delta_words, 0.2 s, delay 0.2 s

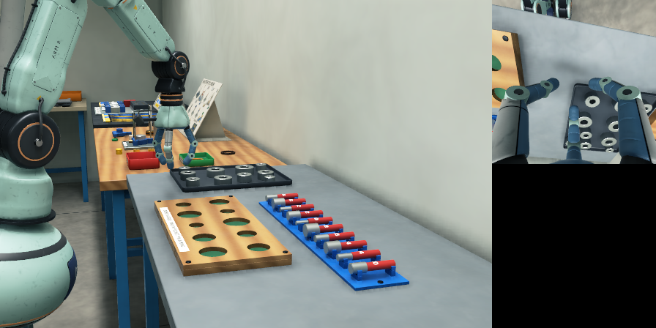R -193 300 1475, 0 100 0, 9 0 100, 53, tips 0 -35 147, 30 17 146, -30 17 146. Base. Camera 380, 0 20 98, 100 0 0

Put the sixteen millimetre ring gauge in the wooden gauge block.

R right 1 away 1 tipaway 0 open 1t500500499i500500500m500500500 B534553477
